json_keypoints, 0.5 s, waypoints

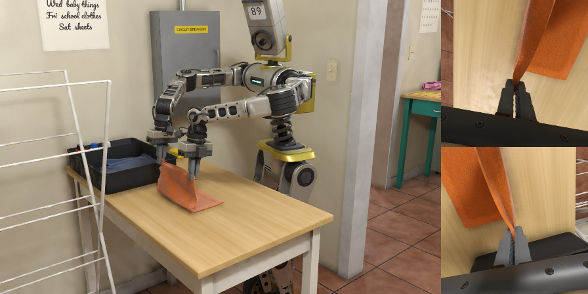R 536 28 134, 13 3 -99, 96 26 14, 4. L 478 243 134, 13 3 -99, -96 -26 -14, 5. Base. Camera 901 1529 631, -36 -89 -28, -92 38 -1
{"right": {"points": [519.6, 23.5, 252.5, 524.3, 24.6, 132.0, 546.8, 30.7, 135.2]}, "left": {"points": [462.2, 239.4, 253.0, 466.1, 239.9, 132.3, 490.4, 246.5, 135.9]}, "base": [0.0, 0.0, 0.000]}

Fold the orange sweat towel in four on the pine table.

{"right": {"points": [538.7, 29.0, 255.8, 544.2, 29.9, 135.4, 566.3, 35.9, 138.6]}, "left": {"points": [480.0, 244.0, 257.0, 485.9, 245.4, 136.6, 508.8, 251.6, 140.1]}}
